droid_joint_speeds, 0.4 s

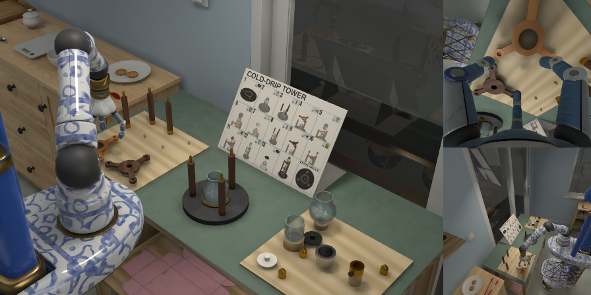R joints -53 49 -6 85 7 47 39, 411 401 103, -1 0 -100, 100 8 -1, 85, tips 0 -51 147, 44 25 147, -44 25 147. Torso joints 579. Base. Camera -562 -1105 1256, 59 57 -57, 69 -72 -1

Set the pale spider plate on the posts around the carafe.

[-0.14, 0.30, -0.03, -0.39, 0.05, 0.09, 0.31, 0.40, 0.000, 0.000, 0.000, 0.000, 0.000, 0.000, 0.000, 0.000, 0.000, 0.000, 0.000, 0.000, 0.000]
